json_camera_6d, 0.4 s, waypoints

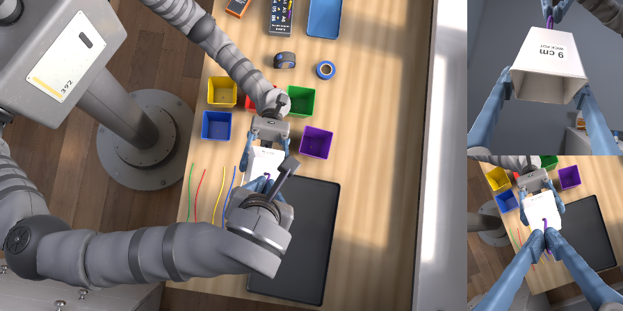R 59 60 724, 14 -21 97, 93 35 -6, 2. L 72 29 887, -15 69 -71, -98 -18 3, 83. Camera 1211, 0 -16 -99
{"right": {"position": [0.059, 0.060, 0.724], "rotation": [0.327, -0.913, -0.245, 0.934, 0.351, -0.060], "gripper": 0.002}, "left": {"position": [0.072, 0.029, 0.887], "rotation": [0.105, -0.699, -0.707, -0.982, -0.183, 0.035], "gripper": 0.083}}

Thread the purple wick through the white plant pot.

{"right": {"position": [0.059, 0.059, 0.718], "rotation": [0.328, -0.913, -0.245, 0.934, 0.351, -0.059], "gripper": 0.005}, "left": {"position": [0.073, 0.034, 0.882], "rotation": [0.117, -0.745, -0.656, -0.982, -0.183, 0.034], "gripper": 0.074}}
